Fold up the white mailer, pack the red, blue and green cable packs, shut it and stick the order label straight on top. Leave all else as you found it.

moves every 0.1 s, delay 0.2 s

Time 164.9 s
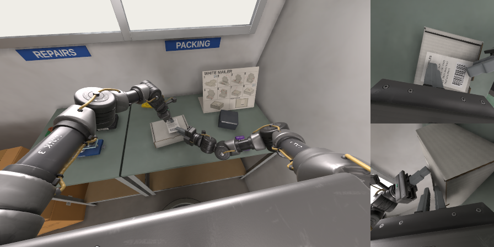C551 R482652361421518559507598480013e588605317 L475656379532594511530500405000e427565320 E490552

R536498481499500500513
R549494482498500500500e543485488
R553492488497500499512e546476489 L500503498
R554490493496500498500e547471489 L503499489
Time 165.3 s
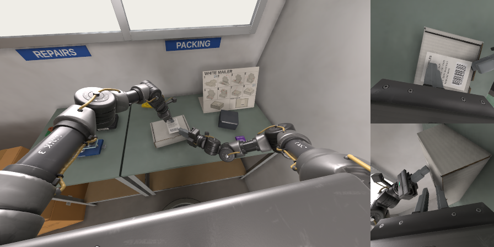C551 R491651356421518559507597479026e600602313 L475656379533594511530500405000e427565320 E490552

R553488495495500498511e545469486 L506494479e477489500
R553487494495500499500e544468483 L506495477
R553486493496500499511e541466481 L505498481
R553488493496500499500 L504506488
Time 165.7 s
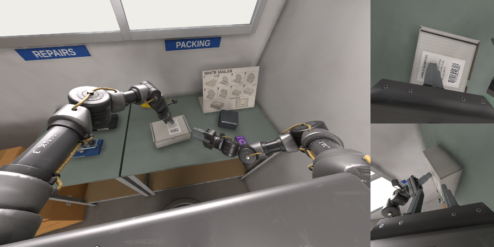C551 R513647352422524558509596473049e618590306 L477655373532594510530500405000e420562320 E490552

R550488495496500499500 L502508496
R532493496 L500507500
R512497499
hold
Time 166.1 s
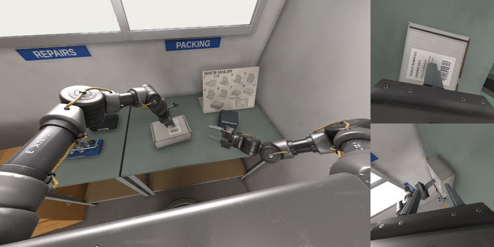C551 R534642349422528556510594467060e631578298 L478656370532594511530501405000e419564320 E490552

R499501502 L500503498
L503498489
L507493479
L508494477
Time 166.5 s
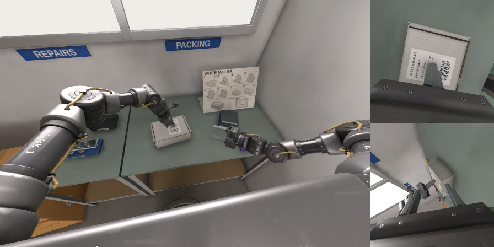C551 R535642349422528556510594467060e632578297 L478656370532594511530501405000e418563320 E490552

L506500482
L503507489
L501509496
L500506500
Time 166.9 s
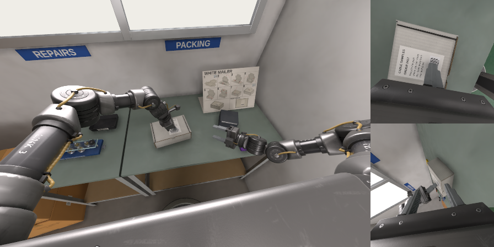C551 R535642349422528556510594467060e632578298 L481655361532594511530501405000e414564319 E490552

hold
hold
hold
hold
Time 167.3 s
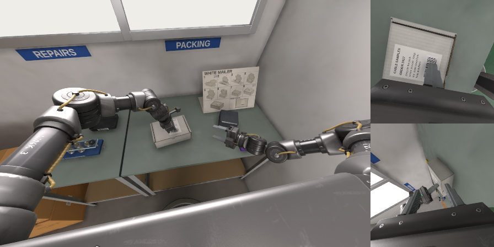C551 R535642349422528556510594467060e632578298 L481657361532594511530501405000e414564319 E490552

hold
L494483498500500500510
L487464494500500500514e479473500
L472460489e463469495
L460470481500500500514e453478489
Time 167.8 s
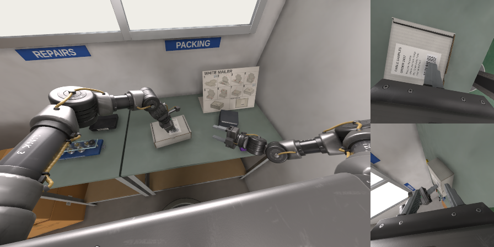C551 R535642349422528556510594467060e631578297 L478650360532594511530501405012e410560319 E490552

L452478478e448482483
L450480478499500499511
L450481479
L451482478499500500512
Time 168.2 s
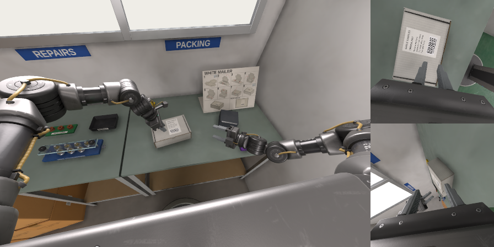C551 R535642349422528556510594467060e632578298 L461640352532594511530501405037e390551313 E490552

L452481478
L451481477500500500511e456483468
L451481478e461482467
L455482480
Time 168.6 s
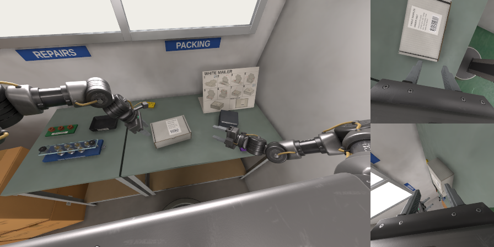C551 R535642349422528556510594467060e632578297 L440631344532594511531501405060e371545302 E490552

L471488487
hold
hold
hold
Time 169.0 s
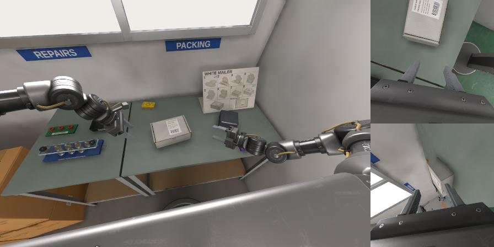C551 R535642349422528556510594467060e632579298 L428627338533594511530501405060e361542293 E490552

hold
hold
hold
L499500500
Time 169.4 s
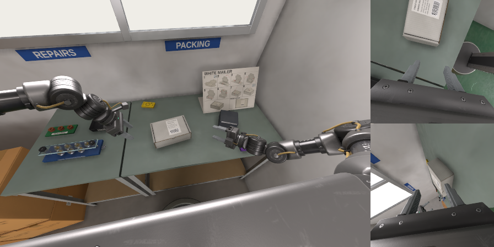C551 R535642349422528556510594467060e631579298 L428627338533594511530500405060e361542293 E490552

L499500500
hold
hold
hold
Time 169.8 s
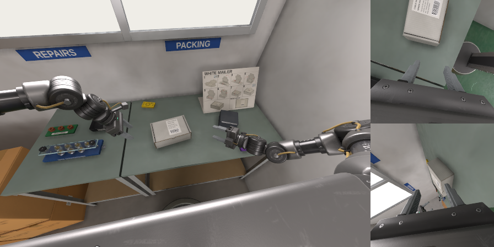C551 R535642349422528556510594467060e631579298 L428627338533594511530500405060e360542293 E490552

hold
hold
hold
hold
hold
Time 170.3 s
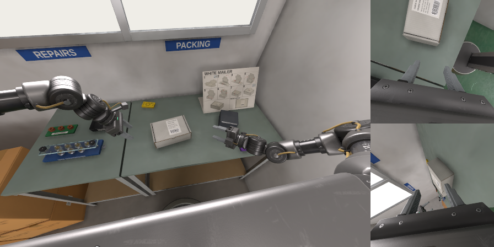C551 R535642349422528556510594467060e631579298 L428627338533594511530500405060e361542293 E490552

hold
hold
hold
hold
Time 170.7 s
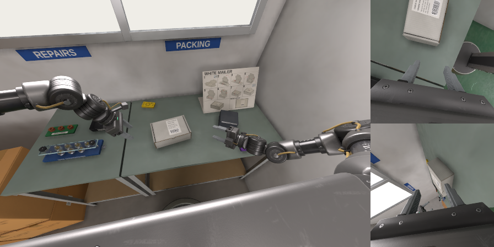C551 R535642349422528556510594467060e631579298 L428627338533594511530500405060e361542293 E490552

done
